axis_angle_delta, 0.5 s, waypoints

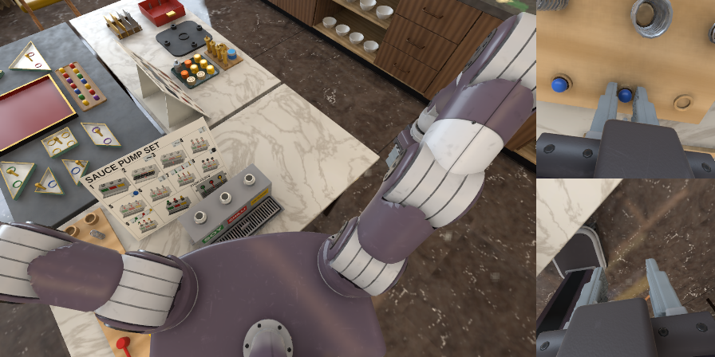R 331 -455 1070, -1 0 -100, 1 -100 0, 48. L 212 580 806, -1 -1 -100, 54 -84 0, 22. Base. Camera 5 -8 1694, 46 -7 -89, -15 -99 0

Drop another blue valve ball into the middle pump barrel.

right position: 0.0 0.0 0.0; rotation: 0.99 -0.16 -0.04 0.1
left position: 0.0 0.1 -0.1; rotation: 0.80 -0.59 -0.11 0.2; gripper: 1.3
base: 0.0 0.0 0.0
